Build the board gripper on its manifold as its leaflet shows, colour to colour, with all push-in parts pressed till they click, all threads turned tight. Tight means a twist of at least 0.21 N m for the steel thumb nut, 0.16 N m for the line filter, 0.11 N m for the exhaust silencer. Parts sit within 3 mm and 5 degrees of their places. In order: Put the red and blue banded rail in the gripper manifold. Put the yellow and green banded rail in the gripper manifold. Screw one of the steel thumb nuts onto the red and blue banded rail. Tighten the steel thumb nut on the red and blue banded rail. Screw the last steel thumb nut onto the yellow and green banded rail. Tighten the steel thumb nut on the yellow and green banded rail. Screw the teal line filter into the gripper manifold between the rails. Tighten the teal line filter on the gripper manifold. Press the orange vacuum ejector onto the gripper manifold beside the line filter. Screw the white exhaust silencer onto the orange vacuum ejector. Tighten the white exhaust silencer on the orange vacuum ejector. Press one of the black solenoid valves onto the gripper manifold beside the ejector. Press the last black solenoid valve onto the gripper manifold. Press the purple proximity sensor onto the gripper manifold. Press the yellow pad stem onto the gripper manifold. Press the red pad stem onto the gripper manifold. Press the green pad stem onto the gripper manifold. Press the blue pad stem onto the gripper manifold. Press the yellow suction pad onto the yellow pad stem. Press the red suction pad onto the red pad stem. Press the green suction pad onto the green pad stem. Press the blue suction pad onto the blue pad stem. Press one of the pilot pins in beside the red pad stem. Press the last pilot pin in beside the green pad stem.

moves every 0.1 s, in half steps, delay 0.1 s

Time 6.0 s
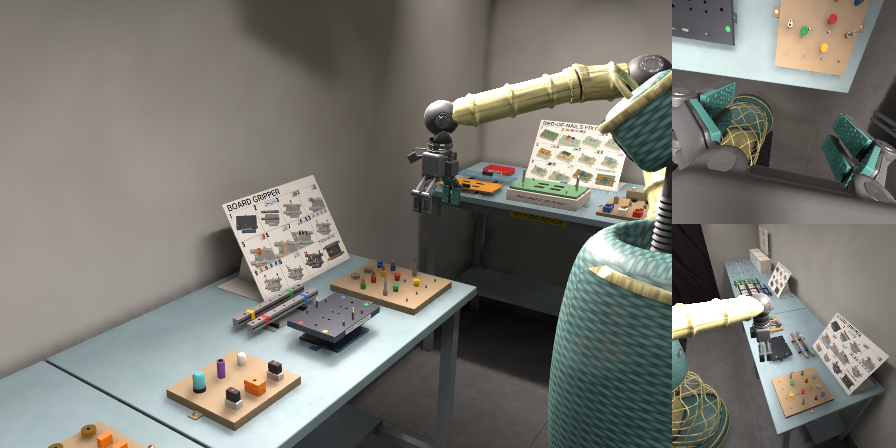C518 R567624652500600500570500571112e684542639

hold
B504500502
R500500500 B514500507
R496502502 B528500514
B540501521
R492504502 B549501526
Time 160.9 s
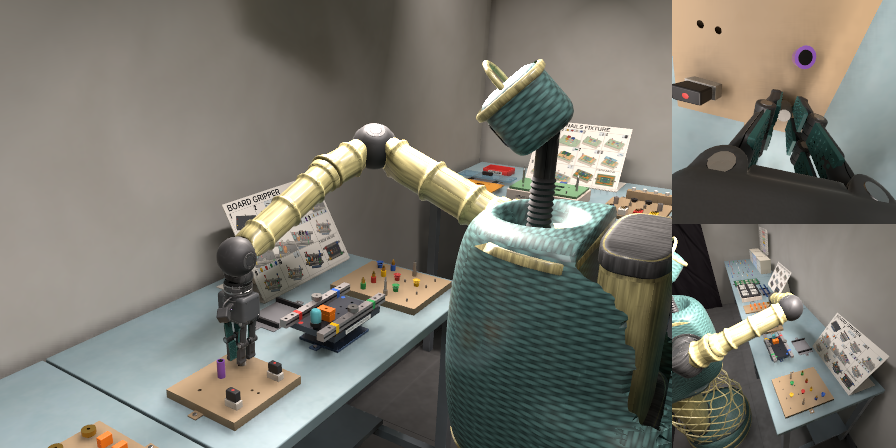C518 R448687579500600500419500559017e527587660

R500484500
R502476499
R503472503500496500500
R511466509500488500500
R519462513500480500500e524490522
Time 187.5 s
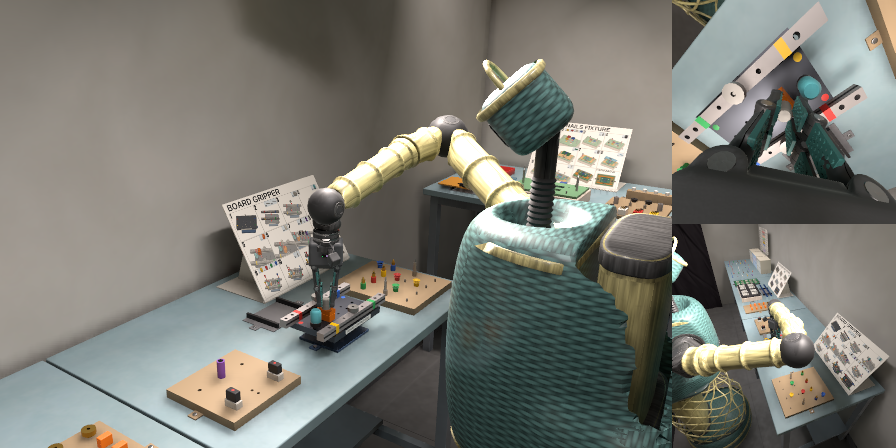C518 R496670615500600500401500512017e580587699

R499498498499602498500e501474489
R499498498499604498500
R499498498499604498500e503472489
R499498498499600498500
R499498498500592500500e502472487
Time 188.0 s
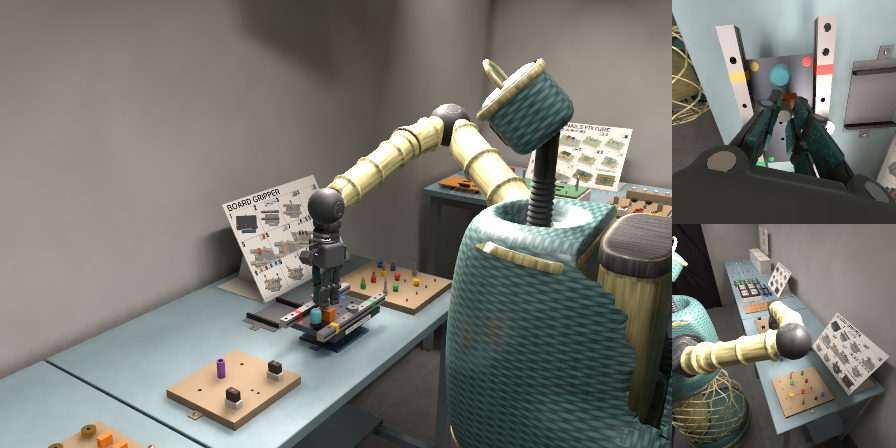C518 R496670615500600500455500589017e580579695

R499498498500582500500
R499498498499568498500
R499498498500554500500e500484492
R499498498500540500500
R499498498498526501500
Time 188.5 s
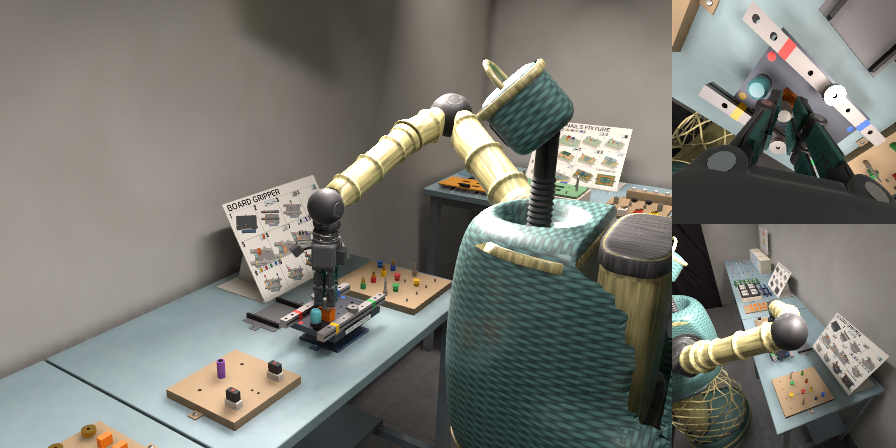C518 R496670615500600500525500597017e580572692

R499498498500512500500
R499498498500504500500
hold
hold
R499498498500500500513
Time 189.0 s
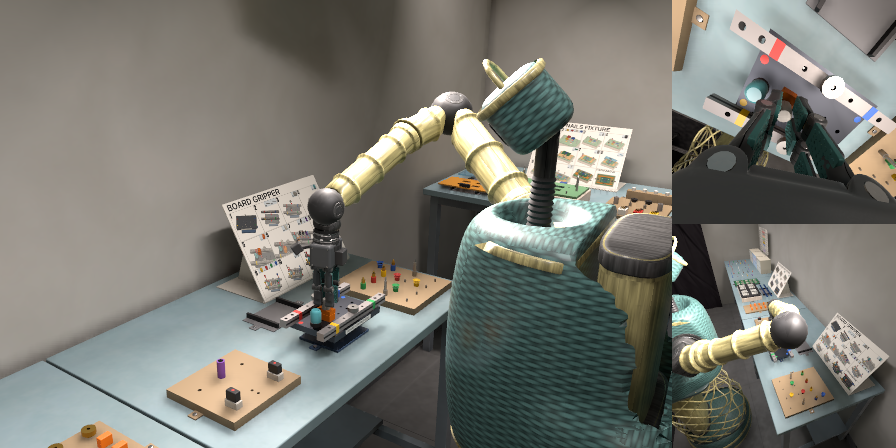C518 R496670615500600500536500593017e580571691

hold
hold
hold
hold
hold
R500492500
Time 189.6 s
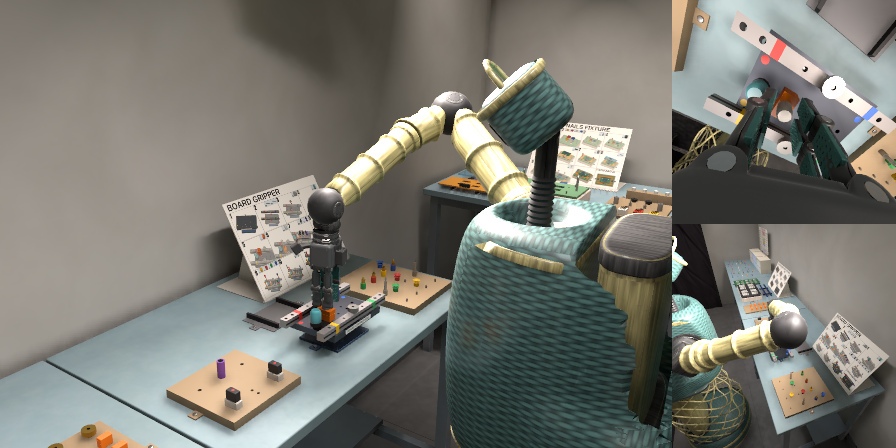C518 R496670615500600500536500593030e580571691

R499482498
R497474490500496500500
R490472482500488500500
R482474468500478500500e477496488
R476480455500470500500e462502485
